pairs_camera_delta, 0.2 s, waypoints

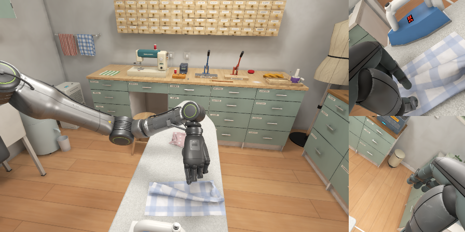R 53 -186 135, -1 88 48, 99 8 -11, 114, tips 18 -13 147, 25 124 148, 5 125 149, -15 125 145, -33 123 122. L 54 232 675, -1 88 48, 0 -48 88, 6, tips 18 -39 148, 18 -73 149, 8 -52 88, -12 -48 79, -25 -47 71. Camera 1469, 1 -88 -48

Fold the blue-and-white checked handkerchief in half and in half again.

R: position x=-1 y=-1 z=+0 | L: position x=-34 y=+11 z=+9 rotation rx=-0.9 ry=+2.1 rz=+1.5 thumb thumb_x=+0 thumb_y=+0 thumb_z=+0 index index_x=-1 index_y=+0 index_z=+0 middle middle_x=+0 middle_y=+0 middle_z=+0 ring ring_x=+0 ring_y=+0 ring_z=+0 little little_x=+0 little_y=+0 little_z=+0
